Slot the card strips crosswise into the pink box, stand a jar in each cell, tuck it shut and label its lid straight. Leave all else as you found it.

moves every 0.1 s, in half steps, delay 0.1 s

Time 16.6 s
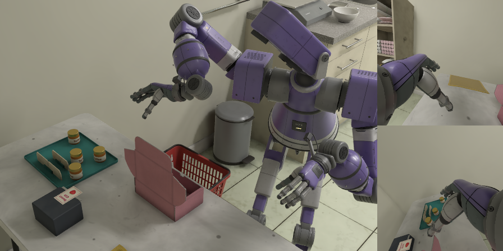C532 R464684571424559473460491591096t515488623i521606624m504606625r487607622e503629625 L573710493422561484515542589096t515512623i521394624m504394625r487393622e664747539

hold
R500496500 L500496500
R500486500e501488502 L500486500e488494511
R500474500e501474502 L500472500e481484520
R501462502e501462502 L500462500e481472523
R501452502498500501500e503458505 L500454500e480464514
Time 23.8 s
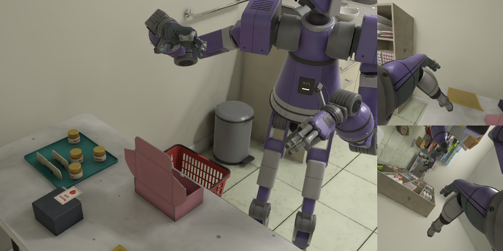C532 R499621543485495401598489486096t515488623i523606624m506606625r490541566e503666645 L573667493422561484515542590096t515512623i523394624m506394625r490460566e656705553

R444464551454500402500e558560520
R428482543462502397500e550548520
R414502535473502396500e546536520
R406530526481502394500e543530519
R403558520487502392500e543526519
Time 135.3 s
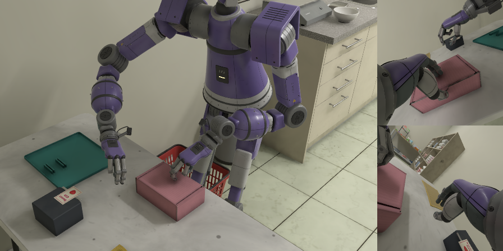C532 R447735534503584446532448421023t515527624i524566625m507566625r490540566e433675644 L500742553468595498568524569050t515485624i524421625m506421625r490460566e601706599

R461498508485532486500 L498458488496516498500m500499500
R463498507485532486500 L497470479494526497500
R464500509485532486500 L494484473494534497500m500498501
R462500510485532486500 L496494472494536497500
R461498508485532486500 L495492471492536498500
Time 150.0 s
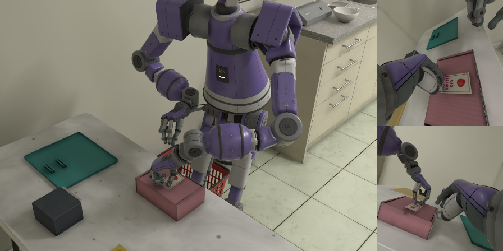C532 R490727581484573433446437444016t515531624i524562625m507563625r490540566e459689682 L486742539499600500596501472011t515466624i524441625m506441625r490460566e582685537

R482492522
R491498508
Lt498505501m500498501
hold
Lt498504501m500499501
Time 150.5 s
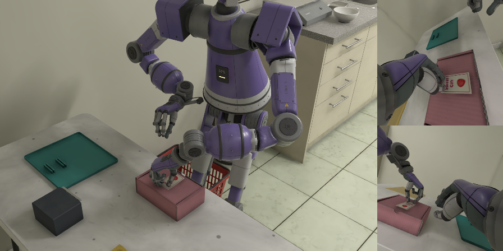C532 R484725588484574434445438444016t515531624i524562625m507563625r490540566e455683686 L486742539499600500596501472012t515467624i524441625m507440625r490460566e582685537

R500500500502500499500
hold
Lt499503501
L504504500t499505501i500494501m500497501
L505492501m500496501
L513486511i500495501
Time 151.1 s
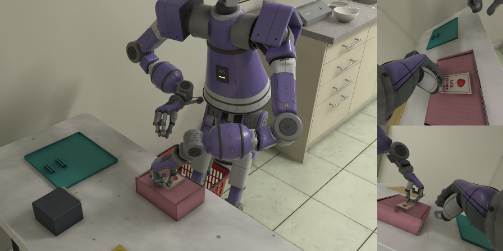C532 R484725589485574435445439443016t515531624i524562625m507563625r490540566e455683686 L486742540499600500596501472012t515467625i524440626m507440626r490460566e582685537

L527484526t500499499i500499500m500500499
L536496535t501497499i500504499m500502499
L530514529t501497499
L518522520
L507520508t500499500
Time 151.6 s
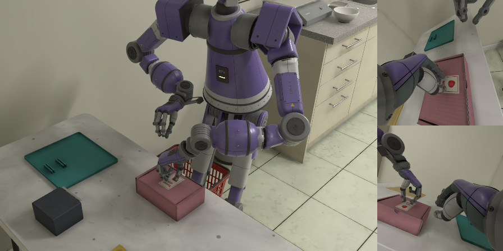C532 R484724589485574435445439444016t515531624i524562625m507563625r490540566e455683686 L492741545500600500596500472016t515469625i524437626m506438625r490460566e588686538

L501512502t500499500i500501500
hold
L503504501
L503494501
L509488508t500499500
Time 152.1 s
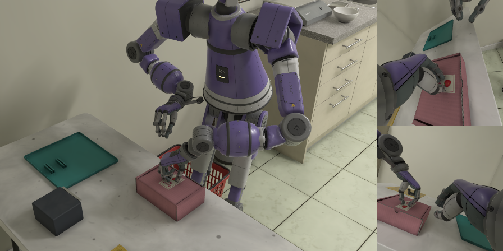C532 R484725589485574435445439443016t515531624i524562625m507563625r490540566e455683686 L493742546499600500596500472014t515468625i524439626m506439625r490460566e589686539

L519484521
L527496526
L520512519
L510520510
L503518505
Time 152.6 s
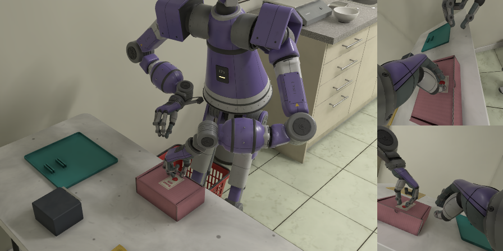C532 R484725589485574435445439444016t515531624i524562625m507563625r490540566e455683686 L497741551500600500596500472013t515467625i524439626m506439625r490460566e594686540

L501512502
hold
Li500499500
hold
Lm500498501
hold
Li500498501
L502504499t500506500i500493501m500492501
L502492499t500511499i499488500m500487501
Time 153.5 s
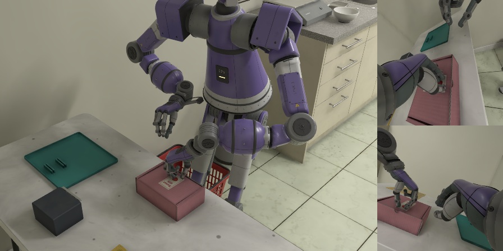C532 R484725589485574435445439443016t515531624i524562625m507563625r490540566e455683686 L497743551499600500596501472013t515467625i524440625m506440625r490460566e594687541

L506470494500498500500i500487500m500487501
L512444484500498504500t500504500i500494500m500494500
L526438465501496511500i500501500m500501500
L543444441504494519500i500503500m500503500
L557456426504492523500m500503500
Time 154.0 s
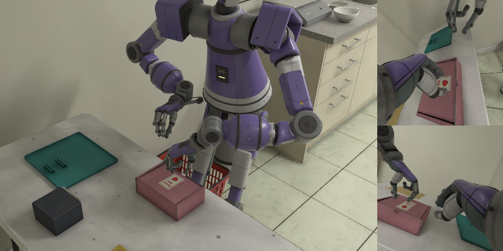C532 R484725589485574435445439444016t515531624i524562625m507563625r490540566e455683686 L500733548496600500596504474034t515477624i523428626m506427626r490460566e599683538

L561462421505490525500
L555466427504490523500
L546474439502492520500
L532484459501496513500
L516492479501498506500
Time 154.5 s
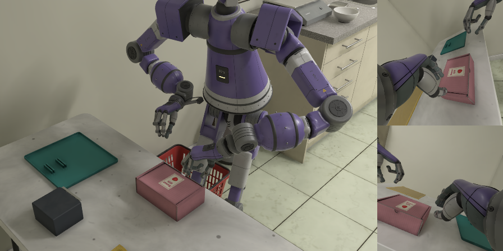C532 R484725588485574435445439443016t515531624i524562625m507563625r490540566e455683686 L513723530476597502595524482031t515476624i523430625m506430626r490460566e618670538

L505496493
L502500499
hold
hold
hold
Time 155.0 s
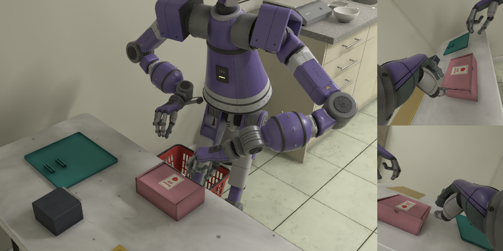C532 R484725589485574435445439443016t515531624i524562625m507563625r490540566e455683686 L516722527473596502595527483031t515476624i523430625m506430626r490460566e621668539

hold
hold
hold
hold
hold
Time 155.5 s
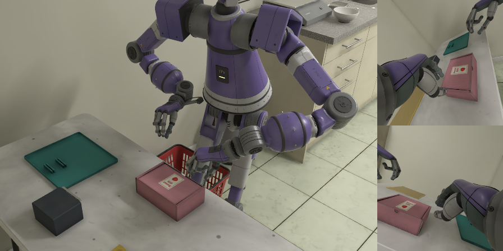C532 R484725588485574435445439443016t515531624i524562625m507563625r490540566e455683686 L516722527473596502595527483031t515476624i523430625m506430626r490460566e621668539

done
